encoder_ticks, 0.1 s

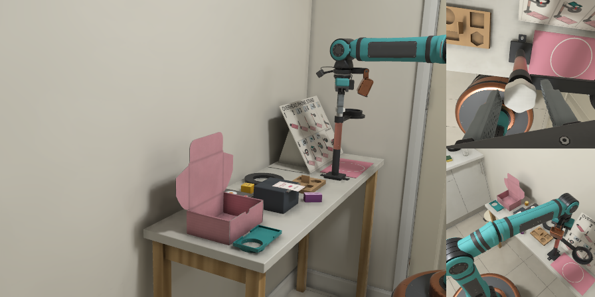R joints -12 -5 98 0 88 149, 590 111 274, 0 0 -100, 69 -73 0, 51. Camera -632 1549 558, 79 -57 -24, -58 -81 2
1913,1986,3160,2049,3044,3738,51

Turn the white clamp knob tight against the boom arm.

1913,1986,3160,2048,3045,3364,51
